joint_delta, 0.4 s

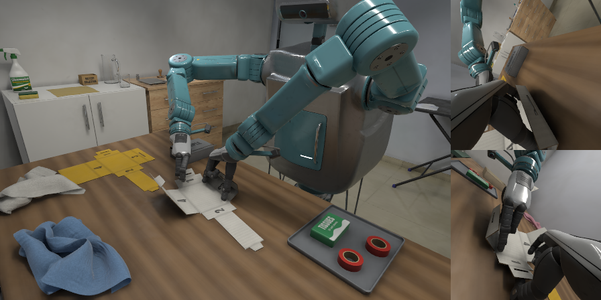R joints 102 51 -111 114 53 -18 31, 525 -93 11, 17 24 -96, 54 79 29, 30, tips 16 16 107, 16 78 108, 6 44 74. L joints 132 11 -140 112 29 -6 57, 475 -13 14, 30 -3 -95, 6 100 -1, 61, tips 13 5 124, 14 -97 125, 6 -44 72. Torso joints 188. Base. Camera 851 504 408, -57 -72 -40, -79 61 3

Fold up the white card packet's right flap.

R528491499509517483509499t500500500i499500500m500500500 L487503499493495501496497t502497501i501502500m500500500 B500500500
